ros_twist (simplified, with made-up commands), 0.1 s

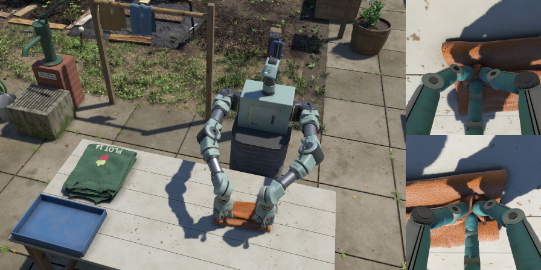R 612 -91 32, -16 0 -99, -50 -86 8, 6, tips 0 -16 145, 11 2 146, -6 0 146. L 595 103 29, -16 0 -99, 50 -86 -8, 6, tips 0 17 144, 11 -2 145, -4 2 146. Base. Camera 1659 89 1523, -71 -19 -68, -27 96 1

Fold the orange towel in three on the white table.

right_twist: {linear: {x: 0.004, y: -0.001, z: -0.002}, angular: {x: 0.00, y: 0.00, z: 0.00}}
right_gripper: {position: 0.039}
right_thumb: {thumb_x: 0.000, thumb_y: 0.000, thumb_z: 0.000}
right_index: {index_x: 0.000, index_y: 0.000, index_z: 0.000}
right_middle: {middle_x: 0.000, middle_y: 0.000, middle_z: 0.000}
left_twist: {linear: {x: 0.000, y: 0.000, z: 0.000}, angular: {x: -0.01, y: 0.03, z: 0.00}}
left_gripper: {position: 0.037}
left_thumb: {thumb_x: 0.000, thumb_y: 0.000, thumb_z: 0.000}
left_index: {index_x: 0.000, index_y: 0.000, index_z: 0.000}
left_middle: {middle_x: 0.000, middle_y: 0.000, middle_z: 0.000}
cmd_vel: {linear: {x: 0.000, y: 0.000}, angular: {z: 0.00}}
